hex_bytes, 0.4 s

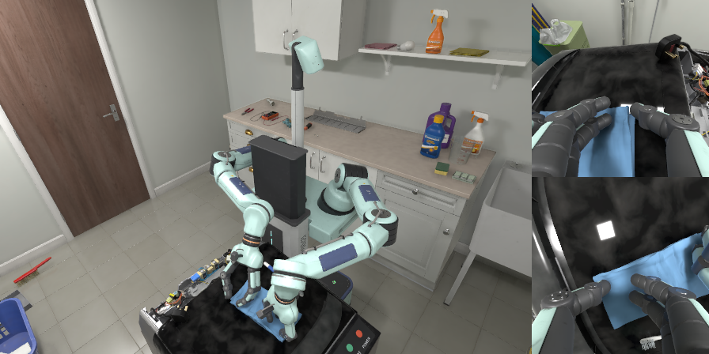R -12 887 536, -13 98 13, -46 -18 87, 30, tips 0 -27 176, 15 26 178, -15 25 178. L -149 850 612, -32 78 -54, -86 1 52, 30, tips 0 27 176, 15 -26 178, -15 -26 178. Camera 1869, -3 54 84, 100 6 0

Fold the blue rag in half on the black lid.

800800800800800800C8E8008008008008008008008008007AA8138768148077E9CD3800800800800800800800800800
